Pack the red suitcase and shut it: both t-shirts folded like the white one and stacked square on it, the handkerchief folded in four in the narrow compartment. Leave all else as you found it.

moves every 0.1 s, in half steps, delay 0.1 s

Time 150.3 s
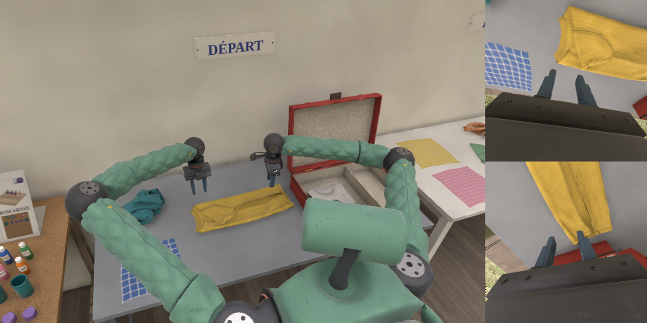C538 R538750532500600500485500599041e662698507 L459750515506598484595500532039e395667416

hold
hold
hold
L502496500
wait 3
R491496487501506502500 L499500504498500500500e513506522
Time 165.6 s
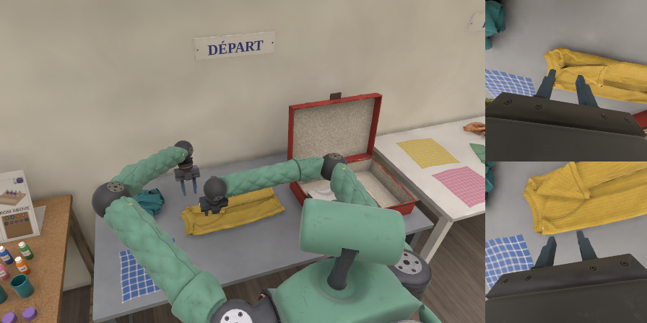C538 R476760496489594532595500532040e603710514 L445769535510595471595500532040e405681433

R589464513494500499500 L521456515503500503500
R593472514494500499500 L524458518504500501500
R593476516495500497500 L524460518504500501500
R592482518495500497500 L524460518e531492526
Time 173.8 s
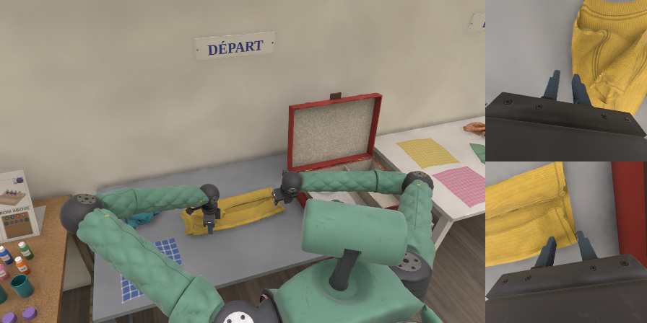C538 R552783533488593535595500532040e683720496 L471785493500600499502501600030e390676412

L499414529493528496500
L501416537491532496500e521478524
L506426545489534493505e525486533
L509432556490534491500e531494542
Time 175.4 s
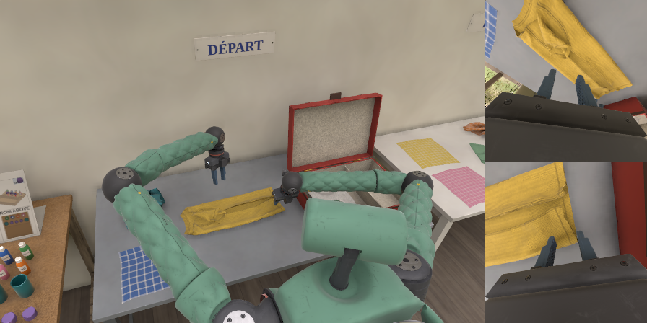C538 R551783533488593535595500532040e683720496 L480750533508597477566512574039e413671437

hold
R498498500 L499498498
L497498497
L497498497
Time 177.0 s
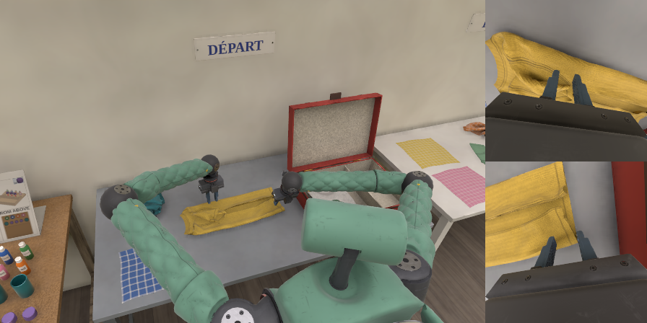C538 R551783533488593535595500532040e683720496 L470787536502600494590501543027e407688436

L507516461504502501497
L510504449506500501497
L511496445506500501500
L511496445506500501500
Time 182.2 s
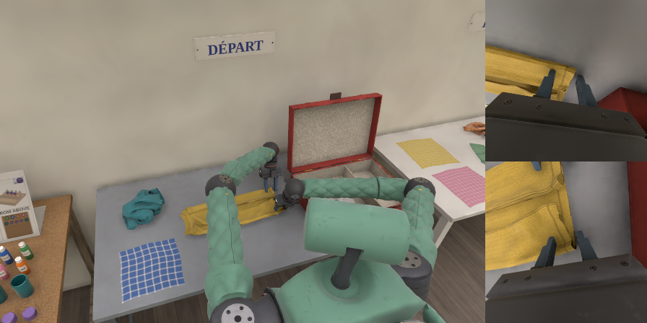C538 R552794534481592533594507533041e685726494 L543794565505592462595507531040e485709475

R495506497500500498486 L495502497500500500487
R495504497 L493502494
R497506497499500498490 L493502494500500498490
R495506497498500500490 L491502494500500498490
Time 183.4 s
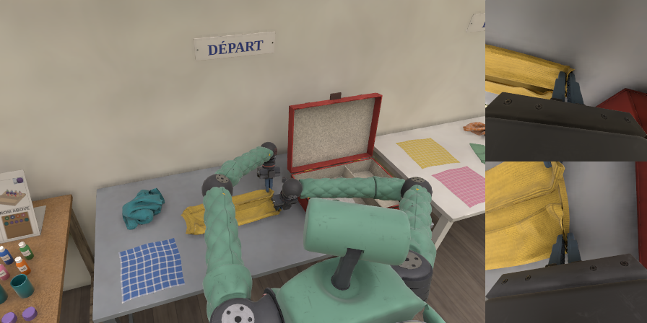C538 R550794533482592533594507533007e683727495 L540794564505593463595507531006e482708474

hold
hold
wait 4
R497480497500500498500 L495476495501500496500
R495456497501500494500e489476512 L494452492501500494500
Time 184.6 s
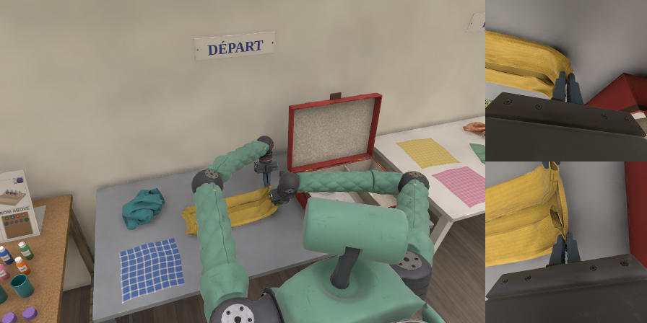C538 R547782532486593534595503533006e680722498 L537782562510593464595502532005e473702473

R470450487504500493500 L468450486501500494500
R465452483502500492500 L464452485501498494500
R459452482501502494500 L459450484501498494500e468484488
R455454481503502495500 L453452481501498494500e466482488
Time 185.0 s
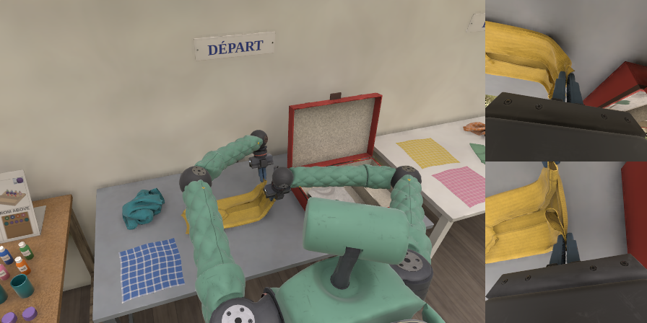C538 R540772530490593536595498532005e672718502 L531772560514593465595498533005e463696470

R451456480503502495500e436480526 L450456478501498494500
R448460477501500494500 L448460477501500494500
R444462476501500494500 L444462476501500494500
R442466476503502495500 L442466476501498494500
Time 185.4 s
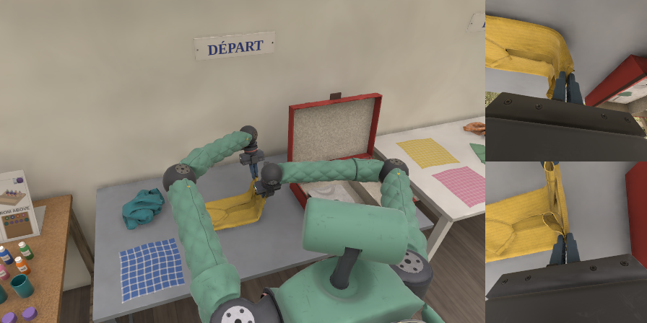C538 R530764526494592538595494531005e660713507 L520763556518592466594494533005e450689465

R440470475503502495500 L438470475501498494500
R437474472501502494500 L437472472501500494500
R435476472501502494500 L435476472501500494500
R433478472504500493500e412488514 L431480471501498494500e453506472
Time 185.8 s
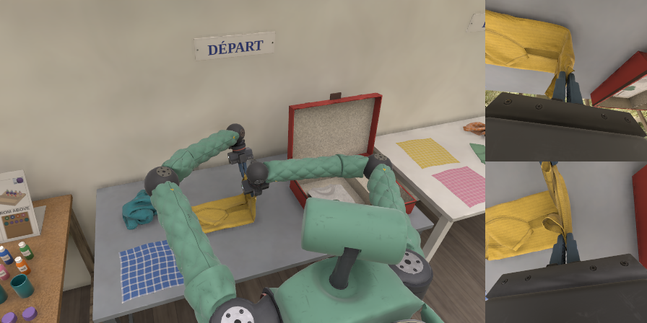C538 R517758521498592539595490530005e645710512 L507757551522592468594489534005e437687458

R433484472504500493500e413488512 L431484471501498494495e455508473
R431488471503502495500e411494510 L431486471501498494500e457510473
R431492471503502497500 L430492473501500494500e459512472
R431496471501500494500 L430496473501500494500
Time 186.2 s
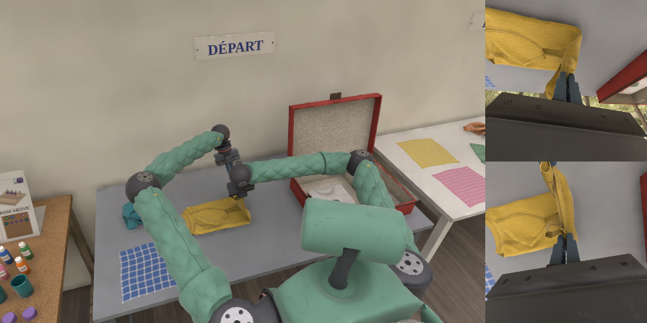C538 R502755515502591541595485529005e627707514 L492755545527591469593485535004e424686450

R435500472501500494500 L434500474501498494500
R437504472503502495500 L435504472501498494500
R437508472503502495500 L437506472501498494500
R439512473503500495500e417462493 L438510475501500494500e471520475
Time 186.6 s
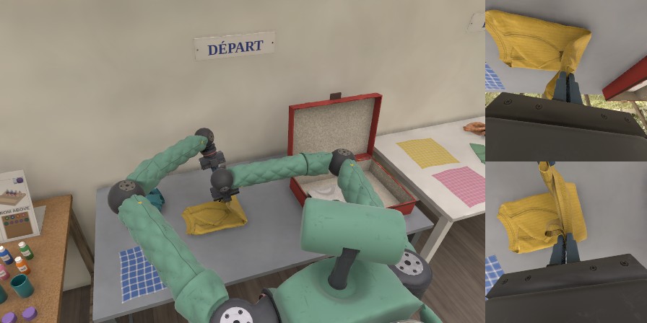C538 R485757509507590543594479527005e604706514 L475756539532590471591480536004e410688438

R444516476503500497500e424464490 L442516476501500494500
R444514476503502497500 L444518476501498494500
R448524477501502494500 L448524477501498494500
R451526480501500494500 L451526480501500494500
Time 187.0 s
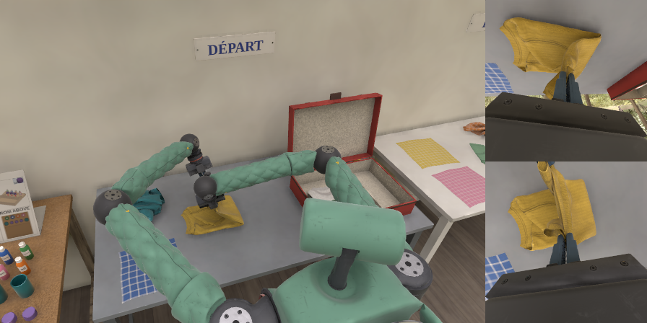C538 R473761504511589544593475526005e588702512 L463761534536589472590475536004e402691431

R456530479501500494500 L455530483501500494500
R458532480503502497500 L457532482501498494500
R461534482503502497500 L461534482503498495500
R467536484503500495500 L465536483503498495500e492528492
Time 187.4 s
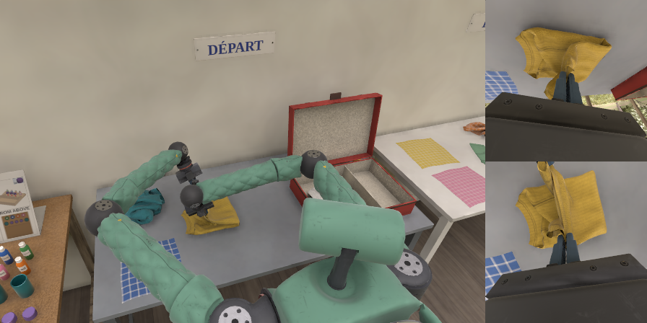C538 R464768501515588545593472525005e579704509 L454767531539588473589471536004e398695426

R473538485503500495500 L472540487
R476542488503502495500 L476542490501498496500
R481542491501502494500 L481544491501498494500
R485546492501500494500 L483546492501498494500
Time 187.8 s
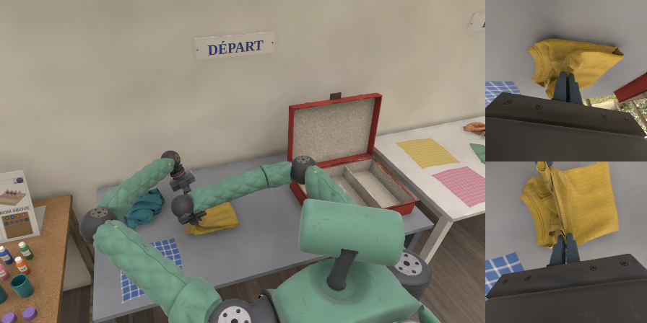C538 R457779498520586547591467524005e567710505 L447778529544586474587467537004e394702422

R491544496503500497500 L491546494503500495500
R495542495503502497500 L497542497503500495500
R501526496 L500526498
hold
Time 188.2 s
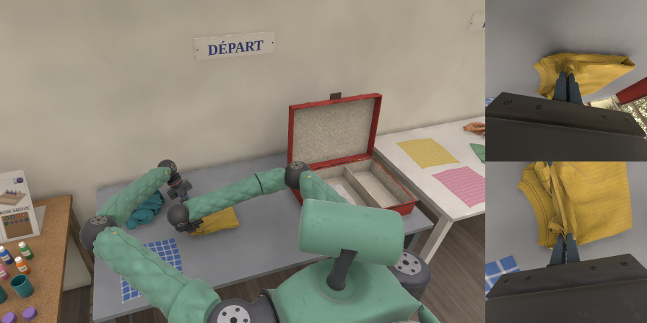C538 R455787498522585548590464523005e563714503 L445787528547585476586464537004e393707421

R504496499
L503496497
hold
hold
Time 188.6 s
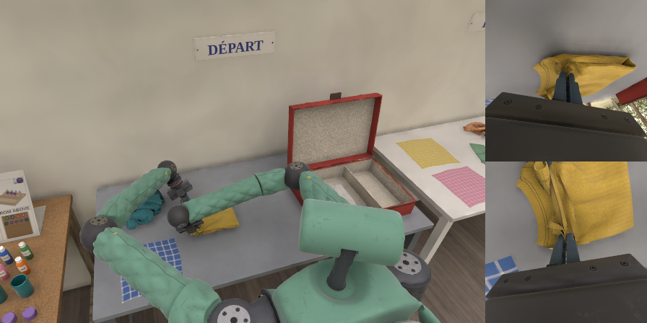C538 R456787498522585548590464523005e563715503 L445787528546585476586464537004e393707421

hold
L504496499
hold
hold
hold
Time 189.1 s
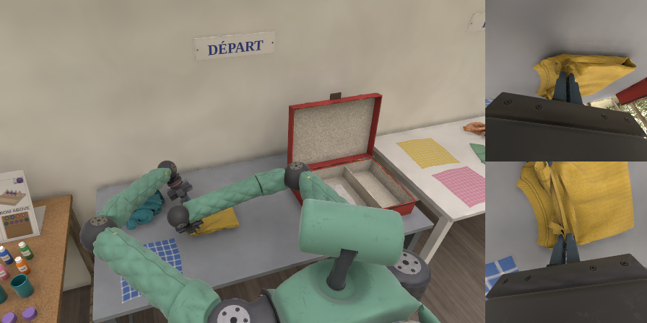C538 R455787498522585548590464523005e563715503 L445787528547585476586464537004e393707421

hold
R499498498 L491498496
R495500495500500500510 L481500493500500500512
R491500494499498504500 L479500493499500506500
R487500493495498511511 L485500494497502512516e515498522
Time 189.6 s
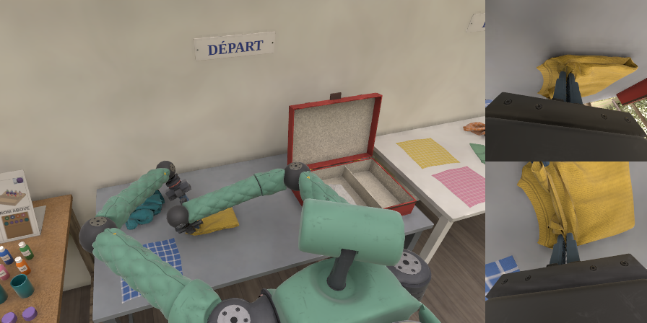C538 R455788497522585548590464523011e562715503 L443787527546585476586464537006e392708420

R485500492494496517500 L489498495494504515500e522490530
R483500492493496521500 L487500493493504519500
R476502490493496521500 L480500491492504523500
R470506487493496521500 L474504488492504523500
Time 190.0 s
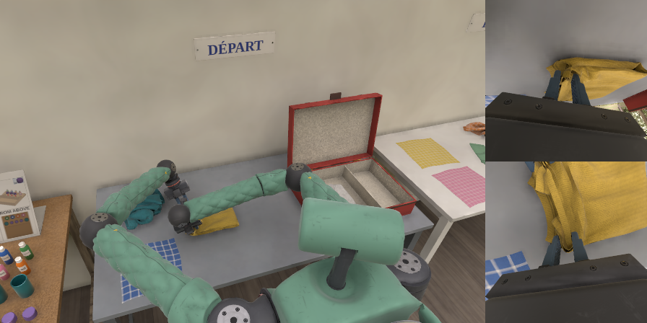C538 R451788496511589545593475526022e565717504 L439788526537588472590474536022e394704422

R466502488492494523500 L472502489493504521500
R466500486492494523500 L470500489494506523500
R470498487493496521500 L470496489495506521500
R472492489494496517503 L470490487493504519503
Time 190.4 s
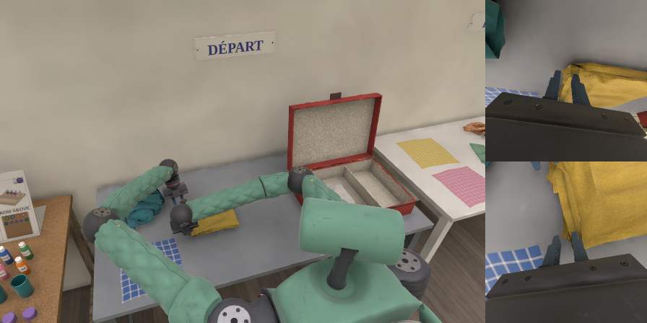C538 R444790494496592540595491531022e567722504 L433789524521592466594491534022e395700424

R476482490495496513500 L476480488494502515500
R483470492497498512507 L485470492498502510507
R499460496 L498462500499502506500e515486516
R514456501499500504509 L513456505499500504509
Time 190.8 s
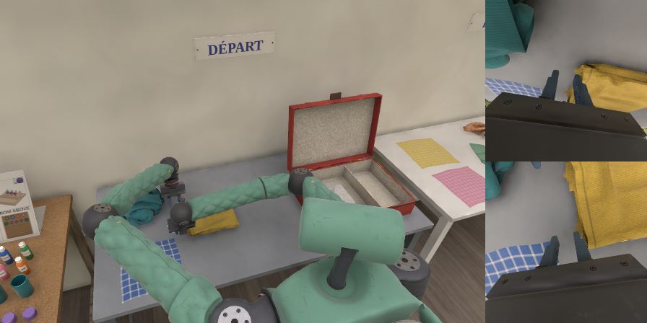C538 R438787492485592536594502533029e568723504 L427786522510592463595502532029e395696424

R529444507 L530442513
R540434514500500502504 L541434516498502501504
R554436517500498502500 L555436519498502501500
R565448520498498501500e563480521 L567448520499500504503
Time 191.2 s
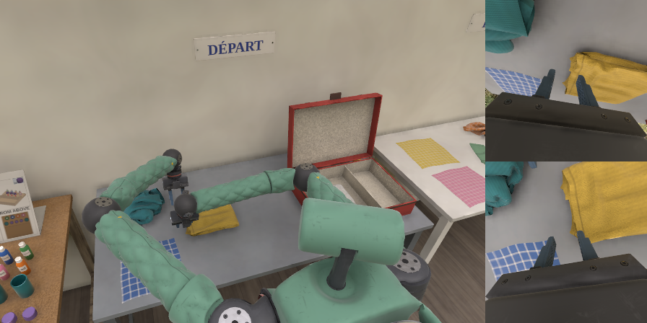C538 R443775494483592536594505533042e574718507 L432775525508592462595504531042e398690426

R573458524498500501500e569484521 L573458522
R574464524500500502505e571490519 L576464524500500502500e548494550
R576474524500500502500e576496516 L576472524500500502500e552500556
R580478525500500502500 L580476525500500502504e555500554
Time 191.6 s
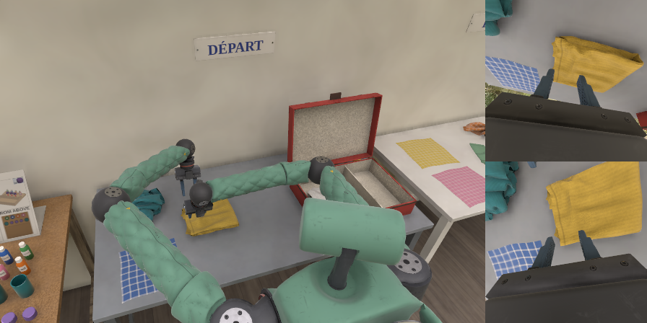C538 R460766499481592535594507533047e594713512 L449766531506592461595507531045e407685435

R580482525500500502500 L580482525500500502500
R578486525500500502503 L579486523
R565490522 L567490520
R546496513 L546496513
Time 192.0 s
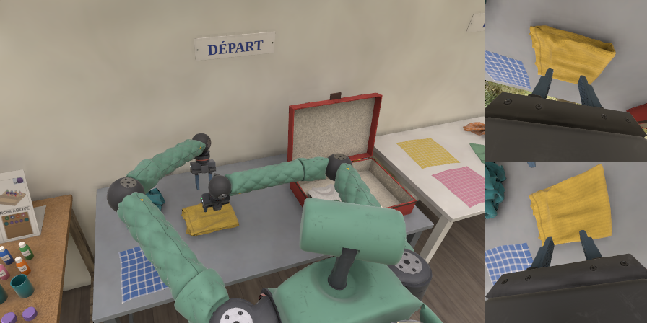C538 R476763505479592534594509534050e611712514 L465762536505592461595508531049e415684443

R525498506 L525498506500500500500
hold
hold
hold
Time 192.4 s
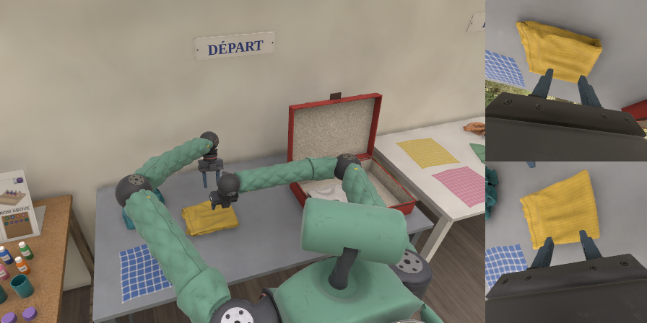C538 R481763506480592534594508534050e615712514 L470762538505592460595508531049e417685445

R532514504498500500503 L530514505501502502504
R563532511496500501505 L559534512501502502506e551524543
R572548515 L570552515503500505500e555536546
R563558513496498501500 L556558514e550540541
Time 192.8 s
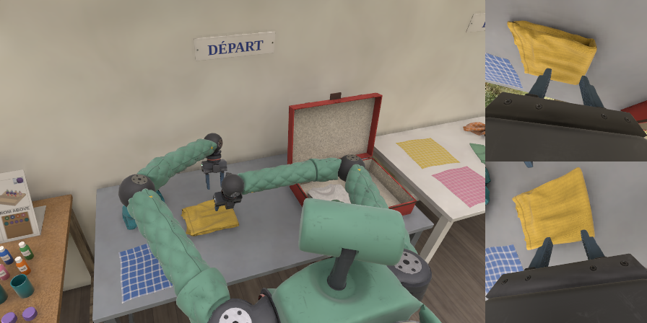C538 R487766507480592533594509533055e622714514 L476766539504592461595509530055e422686448

R542568506e541540491 L535568508503500503500e542548533
R524576504498500500500e527544492 L521572505
R510566502e510536494 L508564500
R502554499 L502552499
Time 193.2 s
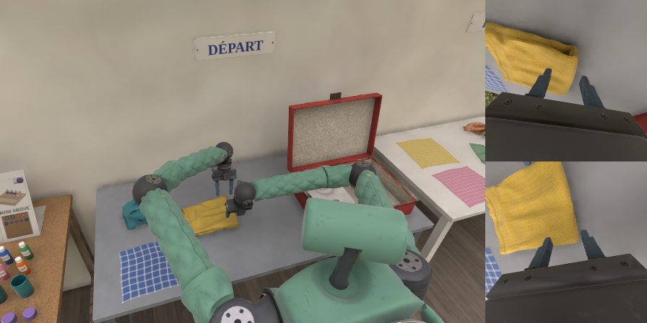C538 R497781510479593531593510534055e632722513 L485781542501593463595511530055e428693453

R501542496 L500540498
R501534496 L500532498
R501526496 L501528496
R500518498 L500518498
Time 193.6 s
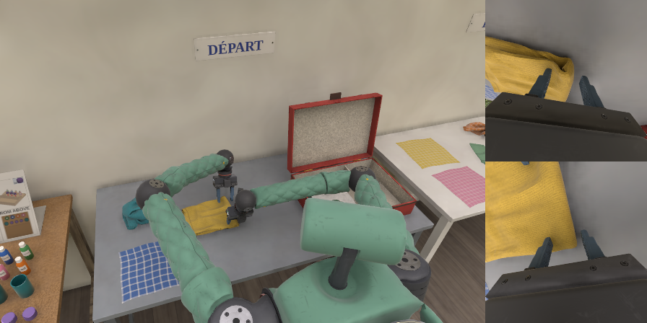C538 R497792510479593531594510534055e633728511 L485792542502593463595511530055e429700455

L500508498
R500506498500500500493 L499504498500500498493
R497508497 L497504497
R495506497499500498485 L495504495500500500489
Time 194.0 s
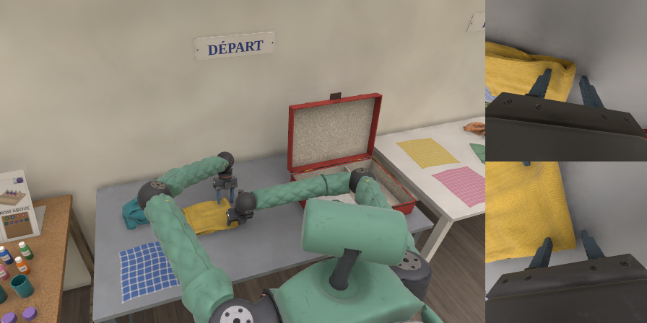C538 R497793510478593531594511534055e633729511 L485793542502593463595511530052e430700455

R495506497 L495504495
R496506499500500498490 L495504495500500498490
R495506497 L495504495
R497508497501500496490 L495506495500502498490
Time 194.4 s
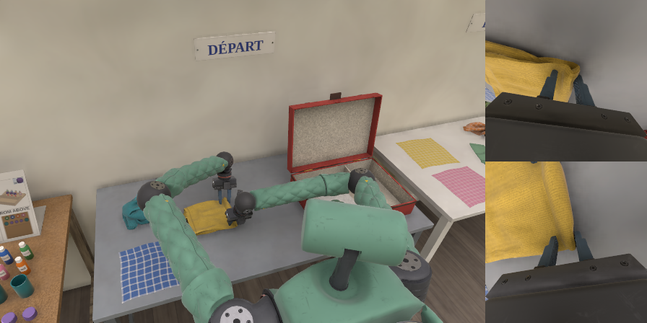C538 R496793509478593530594512534031e632729511 L484793542501593463595511531032e429700455

R497508497501500496490 L493504494500502498490
R496508499500500498490 L495506495500500498490
R497508497500500498490 L493506494500500500490
R497510497499500498493 L495506495500500500493
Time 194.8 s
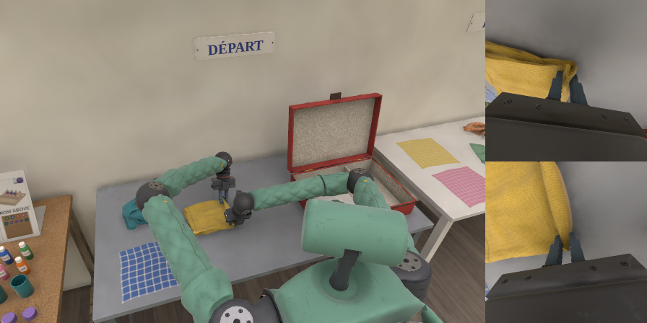C538 R495793509478592531593511534015e630729511 L483793541502593463595510530015e428700454

R497510497 L493506494
R497510497500500498495 L493506494500500498495
R495510497500500498495 L493506494500500500495
R493510496 L491508494
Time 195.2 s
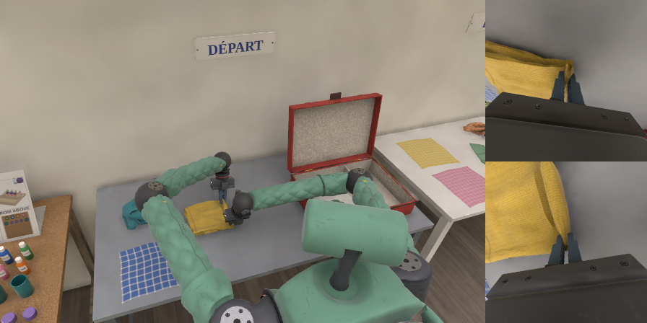C538 R494793509478592531594511534008e629729512 L482793541502593463595510530008e427700454

hold
hold
hold
hold
hold
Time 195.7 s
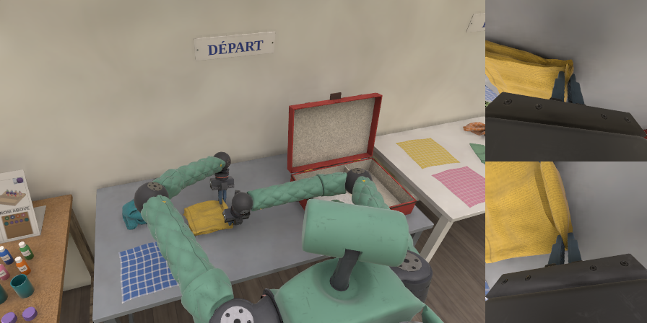C538 R493793509478593531594511534008e629729512 L481793541502593463595511530008e427700453

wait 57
R493488494 L497484495
R487464493e485482505 L495460495
R480438491e476470507 L488436491
R476422488e471464508 L479420487
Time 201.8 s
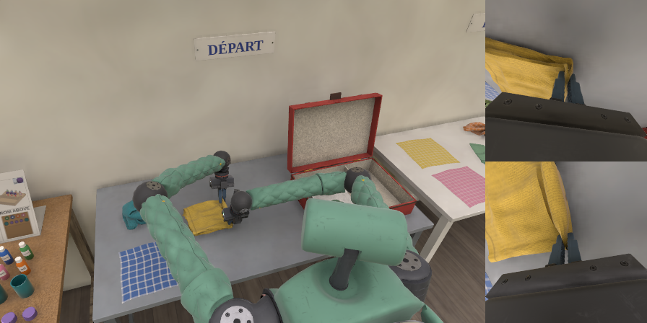C538 R492789509479593531594510534008e626725513 L480788541501593462595511530007e425696452

R473416485 L473414485
R471420485 L470420487500500498500e488472489
R462424485500500498500 L464424485e487470487
R459430484501500496500 L459428484500500498500
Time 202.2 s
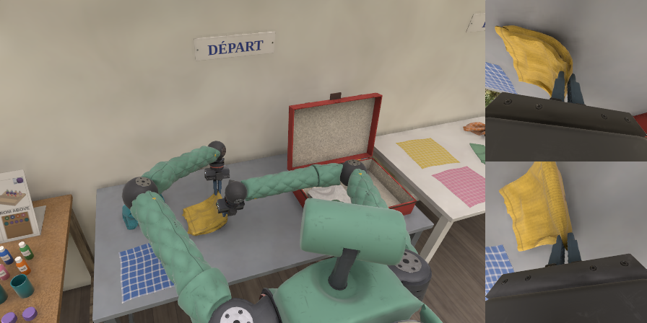C538 R485771506479593531594510534008e619716514 L474771538502593463595510530007e419686446

R455432481501500496500 L453432483501498496500
R455428481501502496500 L453430481501498496500
R460430480501502494500 L459430482501500496500
R465428481503500495500 L467428482501498494500e486478482
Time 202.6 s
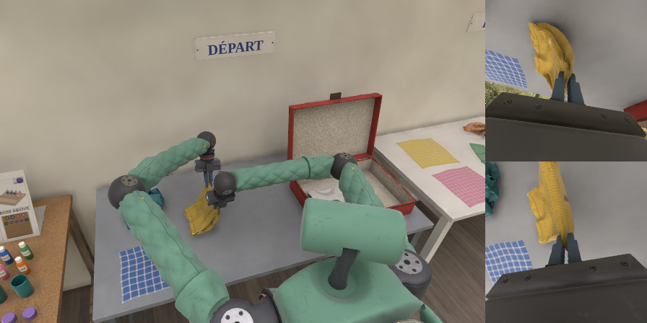C538 R476757502482593531594507533008e606708514 L464757534505593464595507531007e411680438

R477420484503494497500 L472420481501492494500
R489414485501488496500 L473412477503486497500
R498412483501480494500 L474412473503478497500
R506420483503474495500e500454498 L476420470501472494500
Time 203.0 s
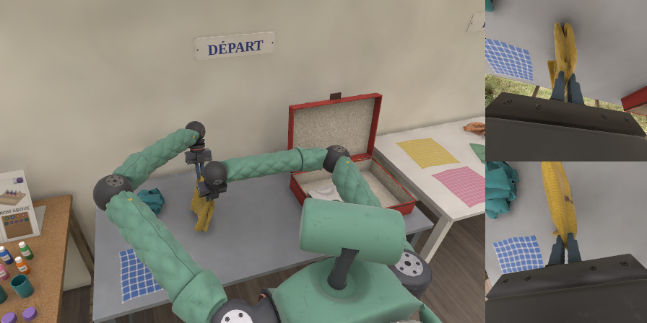C538 R471742500484593532593503537008e601700514 L458742531510593466593503536007e406674432

R513432487503472497500 L482432471501470494500
R520450493503474497500 L493450476503470495500e483490477
R530460497503474497500 L503460480503470497500
R537462501503472497500 L509462481501470496500
